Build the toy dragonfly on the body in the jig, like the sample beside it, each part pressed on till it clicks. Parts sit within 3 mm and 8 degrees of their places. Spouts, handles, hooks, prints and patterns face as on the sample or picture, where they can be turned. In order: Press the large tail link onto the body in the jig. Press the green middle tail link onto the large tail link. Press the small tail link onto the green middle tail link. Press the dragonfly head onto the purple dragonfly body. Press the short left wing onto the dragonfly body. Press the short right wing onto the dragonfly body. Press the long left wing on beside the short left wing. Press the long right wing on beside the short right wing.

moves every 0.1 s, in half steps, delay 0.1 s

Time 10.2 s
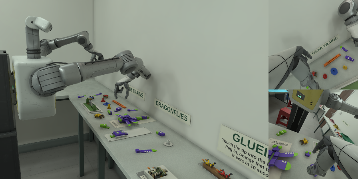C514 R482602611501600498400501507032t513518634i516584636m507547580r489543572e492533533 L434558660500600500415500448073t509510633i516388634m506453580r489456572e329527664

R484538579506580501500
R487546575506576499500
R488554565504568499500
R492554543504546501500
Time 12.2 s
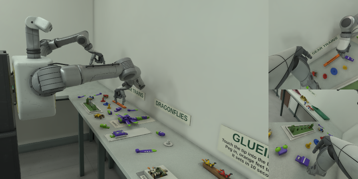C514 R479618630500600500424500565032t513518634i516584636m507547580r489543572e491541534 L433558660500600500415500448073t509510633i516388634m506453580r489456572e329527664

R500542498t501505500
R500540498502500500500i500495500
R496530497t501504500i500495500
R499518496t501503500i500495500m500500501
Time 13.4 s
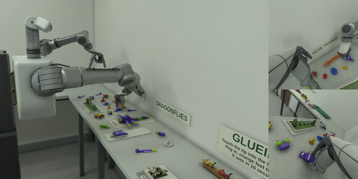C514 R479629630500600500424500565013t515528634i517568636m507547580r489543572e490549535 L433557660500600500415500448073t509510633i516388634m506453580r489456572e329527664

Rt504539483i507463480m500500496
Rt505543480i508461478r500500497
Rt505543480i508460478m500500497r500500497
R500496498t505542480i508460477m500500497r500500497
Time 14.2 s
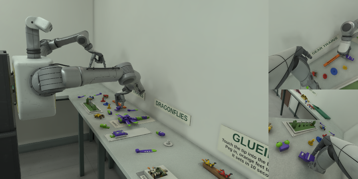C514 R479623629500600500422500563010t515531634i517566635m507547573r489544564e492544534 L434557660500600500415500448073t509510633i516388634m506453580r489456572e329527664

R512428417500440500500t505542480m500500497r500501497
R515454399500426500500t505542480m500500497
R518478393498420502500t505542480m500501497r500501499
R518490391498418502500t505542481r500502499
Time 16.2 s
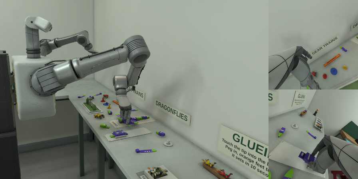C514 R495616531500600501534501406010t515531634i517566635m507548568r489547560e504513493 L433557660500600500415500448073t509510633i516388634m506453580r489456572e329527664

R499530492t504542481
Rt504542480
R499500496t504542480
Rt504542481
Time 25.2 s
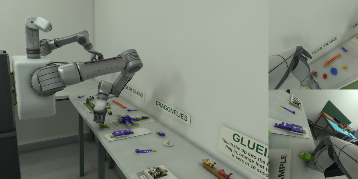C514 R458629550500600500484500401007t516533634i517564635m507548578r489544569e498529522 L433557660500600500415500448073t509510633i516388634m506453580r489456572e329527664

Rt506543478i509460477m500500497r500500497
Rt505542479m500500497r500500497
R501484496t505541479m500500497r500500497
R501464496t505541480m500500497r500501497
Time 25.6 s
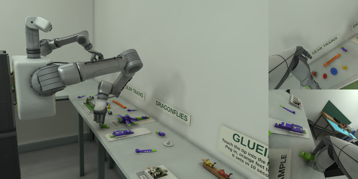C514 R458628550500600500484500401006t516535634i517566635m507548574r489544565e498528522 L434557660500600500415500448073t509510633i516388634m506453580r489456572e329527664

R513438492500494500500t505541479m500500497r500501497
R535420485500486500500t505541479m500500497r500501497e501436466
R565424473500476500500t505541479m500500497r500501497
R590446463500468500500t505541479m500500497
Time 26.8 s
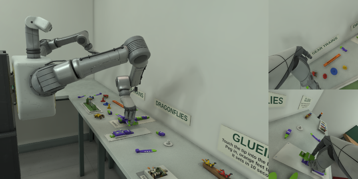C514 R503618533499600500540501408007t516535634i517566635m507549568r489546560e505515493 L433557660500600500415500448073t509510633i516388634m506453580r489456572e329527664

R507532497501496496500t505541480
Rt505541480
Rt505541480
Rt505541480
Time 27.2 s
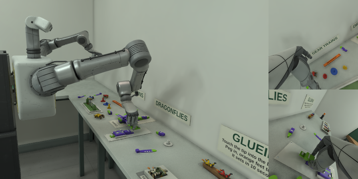C514 R504622533501600500542500409007t516535634i517566635m507549568r489546560e506517494 L433557660500600500415500448073t509510633i516388634m506453580r489456572e329527664

Rt504541480
Rt504541480
Rt504541480
Rt504541480
Rt504541480
Rt504541480
R498502498t504541480
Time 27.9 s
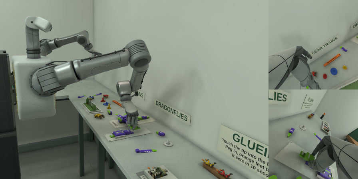C514 R504622533501600500542500409007t516535634i517566635m507549568r489546560e506517494 L433557660500600500415500448073t509510633i516388634m506453580r489456572e329527664

R496510499496496499500t504541480
R496518499494492499500t504541480
R498518500t504540480
R498514498t504540480
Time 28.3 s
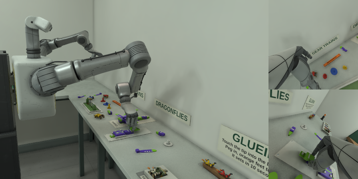C514 R503626533501600497545497411007t516534634i517565635m507549568r489546560e506519497 L433557660500600500415500448073t509510633i516388634m506453580r489456572e329527664

R498512498t504541480
R498510498t504541480
Rt504541480
R500500498t504540480
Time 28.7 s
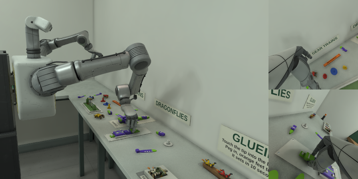C514 R503628533501600497545497411007t516535634i517566635m507549568r489546560e506521498 L434557660500600500415500448073t509510633i516388634m506453580r489456572e329527664

Rt504540480
Rt504540480
Rt504541480
R498500498t504541480
R498506498500500498500t504540480
R498512498t504540480
R499516496t504540480
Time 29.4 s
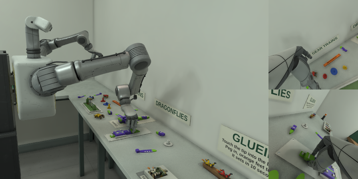C514 R503628533502600497545497411007t516535634i517566635m507549568r489546560e506521498 L433557660500600500415500448073t509510633i516388634m506453580r489456572e329527664

R501518496t504540480
R501518496t503540480
Rt505540480
Rt505540480i509458476
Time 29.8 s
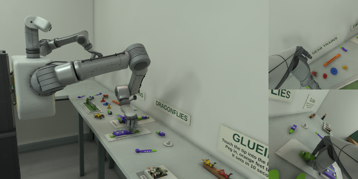C514 R503629533502600498545497411006t516535633i517566635m507549568r489546560e506522498 L433557660500600500415500448073t509510633i516388634m506453580r489456572e329527664

Rt505540480
Rt505540480
Rt505540480
Rt505540480
Rt505540480
Rt505540480
Rt505540480
Rt505540480
R501514496t503526490i505473489
R501506496t501505499i501495499
R499502496t500499500i500501500
R498498498
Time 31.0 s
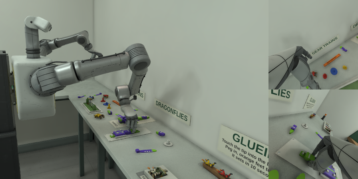C514 R503628533502600498545497411009t516533634i517567635m507549568r489546560e506522498 L434557660500600500415500448073t509510633i516388634m506453580r489456572e329527664

R498496498i500501500
Rt500500499
R499494496t500497500i500503500
R498486498t499492500i500508500m500500502r500498504
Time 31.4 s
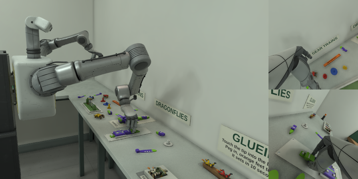C514 R503628533502600497545497411011t516532633i517569636m507549567r489546560e506521498 L433557660500600500415500448073t509510633i516388634m506453580r489456572e329527664

R500470498t498489500i499512499m500498507r500497507
R503450496500496500500t499492501i500508500m500499506r500498508
R513434494500484500500m499498508r500499506
R535430493500458500500m499500506r500500504e488440460
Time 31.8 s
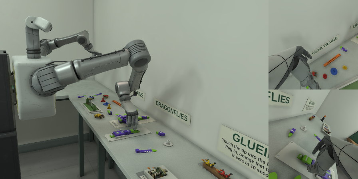C514 R505619533502600498549497413026t514522634i516580635m507547574r489544568e505514494 L434557660500600500415500448073t509510633i516388634m506453580r489456572e329527664

R556440492502434500500m500500505r500500503e486440443
R566462490502422502500
R570482488500420500500m500500502
R572494488500418500500
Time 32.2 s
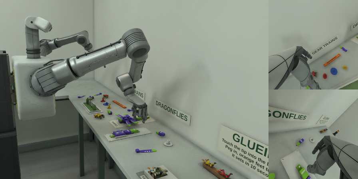C514 R517610531501600499585498448026t514522634i517580635m507547579r489544571e503505480 L433557660500600500415500448073t509510633i516388634m506453580r489456572e329527664

R570498490502418500500e496492415
R568498488502418500500
R568500488502418500500
R570504488502418500500
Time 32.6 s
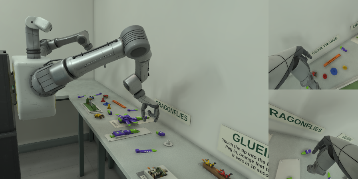C514 R530610530501600500600499497026t514522634i517580635m507547580r489544571e502503466 L434557660500600500415500448073t509510633i516388634m506453580r489456572e329527664

R570510490502420500500e498534419
R566520490502422500500e503542438
R556528490502434500500e508544461
R538536491502458498500e511546477
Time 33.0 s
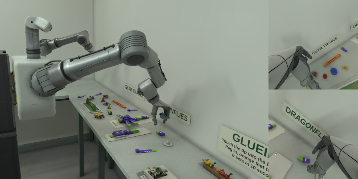C514 R545613528499600499583501555026t514522634i517580635m507547580r489544571e501510449 L434557660500600500415500448073t509510633i516388634m506453580r489456572e329527664

R519534495504480499500e512544488
R506522499e509530495
hold
hold
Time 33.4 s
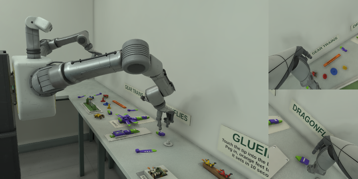C514 R548618528500600500578500562026t514522634i517580635m507547580r489544571e503516446 L434557660500600500415500448073t509510633i516388634m506453580r489456572e329527664

hold
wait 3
R496500499
hold
hold
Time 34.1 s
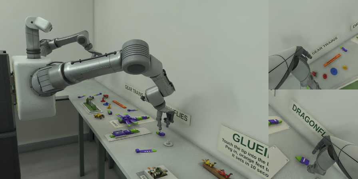C514 R547618528500600501578500562026t514522634i517580635m507547580r489544571e503516446 L434557660500600500415500448073t509510633i516388634m506453580r489456572e329527664

hold
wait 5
R498516498t500502500i499499500
R498534498t501505500i500496500
R498544498t501506500i500495500
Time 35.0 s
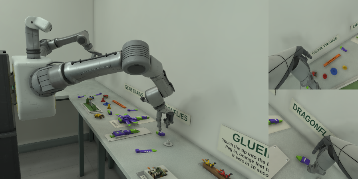C514 R547622528500600500578500562023t514523634i516579636m507547580r489544571e504518447 L433557660500600500415500448073t509510633i516388634m506453580r489456572e329527664

R500538500t501505500i500495500
R498530498t501505500i500495500
R498518498t501505500i500495500
R498508498t501505500i500495500
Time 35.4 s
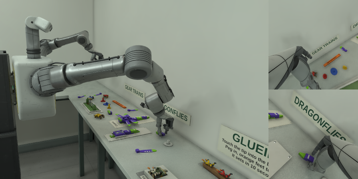C514 R548629528500600500578500562014t515530634i517573636m507547580r489544571e505522449 L434557660500600500415500448073t509510633i516388634m506453580r489456572e329527664

R498502500t501504500i500495500
Rt501505500i500494500
Rt501504500i500494500
Rt501505500i500494500
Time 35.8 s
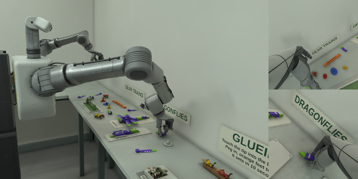C514 R548629528500600501578500562006t516535635i517567636m507547580r489544571e506522449 L434557660500600500415500448073t509510633i516388634m506453580r489456572e329527664

Rt501508497i501491497m500500499
Rt502524491i504476490m500500497r500500498
Rt505538481i508463480m500500496r500500497
Rt506542478i509460477r500500497
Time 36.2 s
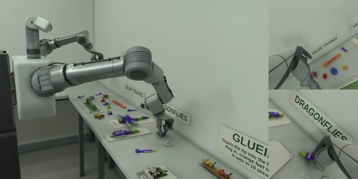C514 R548629528500600501578500562003t516536634i517564635m507547578r489544569e506522449 L434557660500600500415500448073t509510633i516388634m506453580r489456572e329527664

Rt506542478m500500497r500500497
Rt505541478i509460476m500500497r500500497
Rt505541478i509459476m500500497r500500497
R498482498t505541479m500500497r500501497
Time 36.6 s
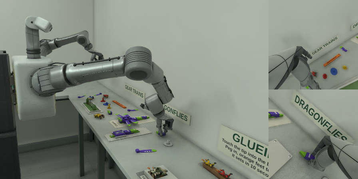C514 R548629528500600501578500562002t516538634i517565635m507547574r489544566e506522449 L434557660500600500415500448073t509510633i516388634m506453580r489456572e329527664

R496460499t505540479m500500497r500501497
R486432502500516500500t505540479m500500497r500501497
R473414504498536500500t505541479m500500497r500501497e484450500
R460422510498558500500t505541479m500500497e491452521
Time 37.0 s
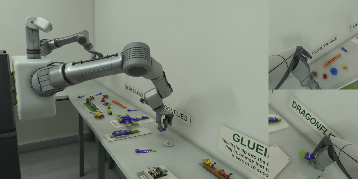C514 R545617528500600500585500553002t516538634i517565635m507548571r489545562e503515447 L434557660500600500415500448073t509510633i516388634m506453580r489456572e329527664

R449448515500572500500t505541479m500501497r500501498e501464549
R445474514500580500500t505540479r500501499e510478572
R445488514498580500500t505540479
R445496514498582500500t505540479
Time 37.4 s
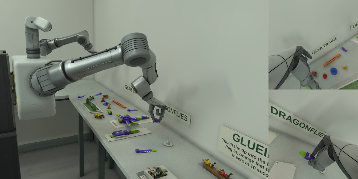C514 R536610531500600501600500509003t516538634i517565635m507549568r489546560e503510454 L433557660500600500415500448073t509510633i516388634m506453580r489456572e329527664

R443500514498582500500t505540479
R444500512498580500500t505540479
R444502512498580502500t505540479e507514592
R448506513498578502500t505540479e503518587
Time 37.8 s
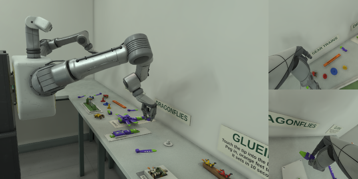C514 R524610534501600501585500448003t516538634i517565635m507549568r489546560e506511476 L434557660500600500415500448073t509510633i516388634m506453580r489456572e329527664

R450512513498576500500t505540479
R452528511498568500500t505540479
R456544508500562500500t505540479
R471552504500544502500t505540479
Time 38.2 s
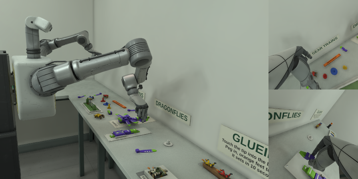C514 R514615537501600500550499413003t516538634i517565635m507549568r489546560e507518489 L433557660500600500415500448073t509510633i516388634m506453580r489456572e329527664

R486550500500522502500t505540479
R494534499t504540479
Rt504540479
Rt504540479
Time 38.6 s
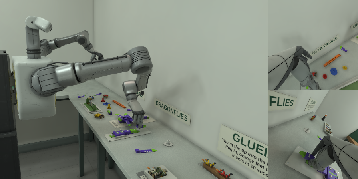C514 R512623538500600499541499409003t516538634i517565635m507549568r489546560e508524493 L434557660500600500415500448073t509510633i516388634m506453580r489456572e329527664

Rt504540479
Rt504540479
Rt504540479
R501500496t504540479
Rt504540479
R501498496t504540479
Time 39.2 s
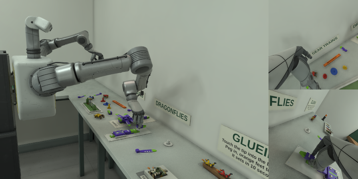C514 R512623537500600499542499409003t516538634i517565635m507549568r489546560e508524492 L434557660500600500415500448073t509510633i516388634m506453580r489456572e329527664

Rt504540479i509458475
Rt504540479
Rt504540479
Rt504540479
Rt504540479
Rt504540479
Rt504540479
Rt504540479
R498500498t504540479
R496508499t504540479
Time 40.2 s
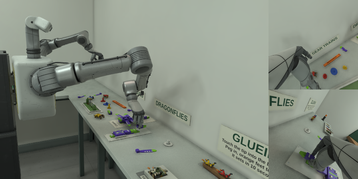C514 R512623537500600500542499409003t516538634i517565635m507549568r489546560e508524492 L434557660500600500415500448073t509510633i516388634m506453580r489456572e329527664

R496516499498498500500t504540479
R498518500t504540479
R498514498t504540479
R498510498t504540479
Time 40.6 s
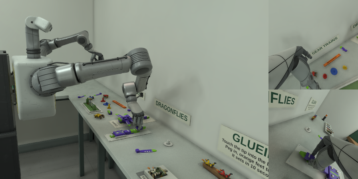C514 R512625538500600498542498409003t516538634i517565635m507549568r489546560e508526494 L433557660500600500415500448073t509510633i516388634m506453580r489456572e329527664

R498510498t504540479
R500512498t504540479
R500514498t504540479
R498514498t504540479
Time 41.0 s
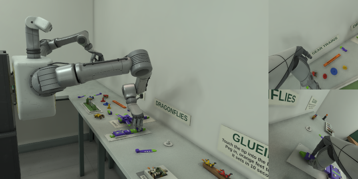C514 R512628538500600498542498409003t516538634i517565635m507549568r489546560e508528495 L433557660500600500415500448073t509510633i516388634m506453580r489456572e329527664

R499518496t504540479
R501518496t504539479
R501516496500500502500t505540478i508459476
Rt505540478
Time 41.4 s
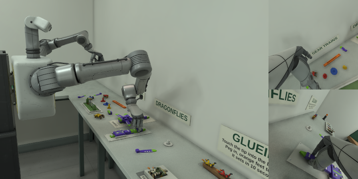C514 R512629538501600498542498409002t517538633i517565635m507549568r489546560e508529495 L433557660500600500415500448073t509510633i516388634m506453580r489456572e329527664

Rt505540479
Rt505540479
Rt505540479
Rt505540479
Rt505540479
Rt505540479
Rt505540479
Rt505540479
Rt505540479
Rt505540479
Rt505540479
Rt505540479
Rt505540479
Rt505540479
Rt505540479
Rt505540479
Rt505540479
Rt505540479
Rt505540479
Rt505540479
Rt505540479
Rt505540479
Rt505540479
Rt505540479
Rt505540479
Rt505540479
Rt505540479
R501514496t503527488i505471487
R501508496t501507498i501493498
R501502496t500499500i500501500
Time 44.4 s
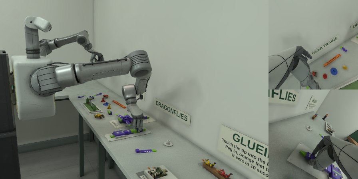C514 R512629538500600498542498409003t517538633i517566635m507549568r489546560e508529495 L433557660500600500415500448073t509510633i516388634m506453580r489456572e329527664

R501498496
Ri500501500
R498496498t500500499i500501500
R498494498t500498500i500503500
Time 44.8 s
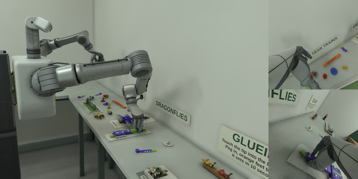C514 R512628538500600498542498409006t516536634i517568635m507549568r489546560e508528495 L434557660500600500415500448073t509510633i516388634m506453580r489456572e329527664

R498488498t499491500i500507500m500498503r500498504
R498478498t498488501i500511500m500498505r500499506
R498460498t498487501i499512500m500498508r500499507
R493444507t498489500i499511500m500500507r500499506
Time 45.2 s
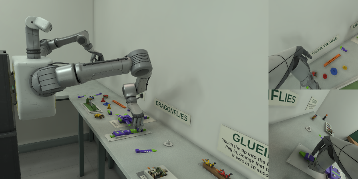C514 R512625538500600498542499409019t515527634i517577636m507547572r489545565e508525493 L434557660500600500415500448073t509510633i516388634m506453580r489456572e329527664

R477434531500502500500t499492500m500501507r500499505e484460524
R459434559i500502500e478466551
R444450581500504500500
R436472594500504500500
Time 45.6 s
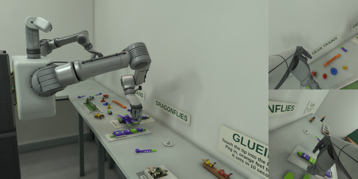C514 R506612546500600498542499409032t513517634i516585635m507547580r489544570e504518502 L433557660500600500415500448073t509510633i516388634m506453580r489456572e329527664

R433490599502506500500
R431496599r500499501
R431498599502504500500
R431498599502504500500
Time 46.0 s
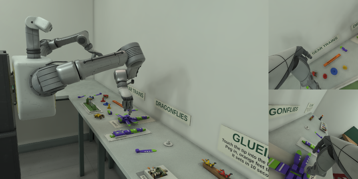C514 R492610567500600498538498408033t513517634i516584636m507547580r489543571e496522522 L434557660500600500415500448073t509510633i516388634m506453580r489456572e329527664

R431500599502506500500
R431502599
R431504599504504499500
R433510597504504499500
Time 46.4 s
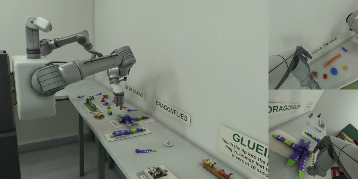C514 R478610589500600498535498406033t513517634i516584636m507547580r489543572e484528541 L433557660500600500415500448073t509510633i516388634m506453580r489456572e329527664

R439520588502504500500
R449530571502502500500
R470536542
R487532516504500499500
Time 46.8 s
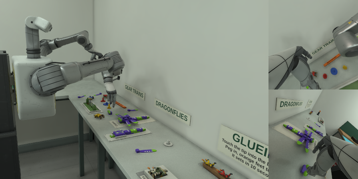C514 R466615606500600498532499405033t513517634i516584636m507547580r489543572e470537554 L433557660500600500415500448073t509510633i516388634m506453580r489456572e329527664

R500518500
hold
hold
hold
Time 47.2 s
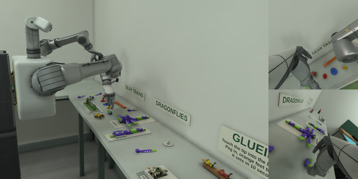C514 R466618607500600500532500405033t513517634i516584636m507547580r489543572e470539554 L434557660500600500415500448073t509510633i516388634m506453580r489456572e329527664

hold
hold
hold
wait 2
R498516498t500501500i500499500
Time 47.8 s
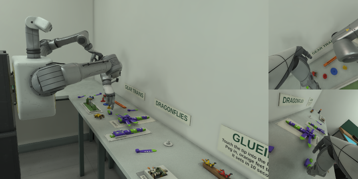C514 R466618607500600500532500405033t513517634i516584636m507547580r489543572e470539554 L433557660500600500415500448073t509510633i516388634m506453580r489456572e329527664

R498534498t501504500i500495500
R497542495
R499536496t501504500i500495500
R499528496t501503500i500495500
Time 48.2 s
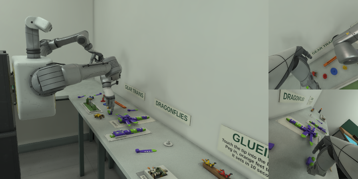C514 R466624607500600500532500405028t513520634i516581636m507547580r489543572e469543555 L433557660500600500415500448073t509510633i516388634m506453580r489456572e329527664

R498518498t501503500i500495500
R498508498t501503500i500495500
Rt501504500i500495500
Ri500495500
